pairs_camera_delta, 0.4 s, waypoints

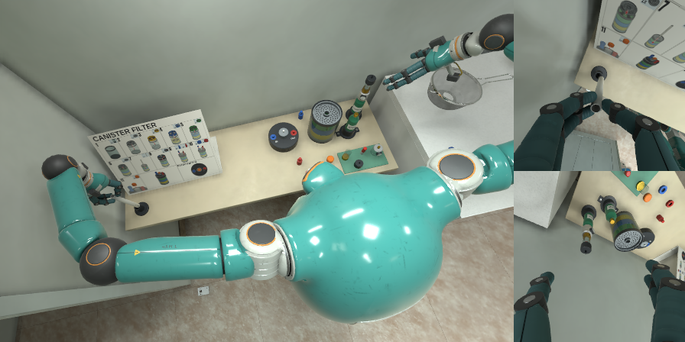R 451 -314 757, -37 -4 93, -67 71 -23, 126, tips 0 -75 146, 12 74 147, -12 74 147. L -493 85 845, 5 39 92, 82 -54 18, 6, tips 0 11 145, 12 -12 146, -12 -13 147. Base. Camera 988, -8 -37 -93

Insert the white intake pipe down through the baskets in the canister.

R: position x=+0 y=+0 z=+0 index index_x=+0 index_y=+0 index_z=+0 middle middle_x=+0 middle_y=+0 middle_z=+0 | L: position x=+55 y=+4 z=-55 rotation rx=+0.0 ry=+0.1 rz=-0.1 grip=-6 thumb thumb_x=+0 thumb_y=-8 thumb_z=-4 index index_x=+0 index_y=+6 index_z=-2 middle middle_x=+0 middle_y=+8 middle_z=-4 | base forward=+0 left=+0 turn_left=+0.0
